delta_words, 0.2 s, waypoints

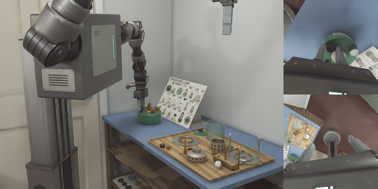R 242 31 906, 0 100 0, -28 0 -96, 110. L -13 541 1903, 0 100 0, 45 0 89, 34. Base. Camera 639, 0 23 97, 100 2 0

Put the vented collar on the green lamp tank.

R right 0 L up 5 B500500500
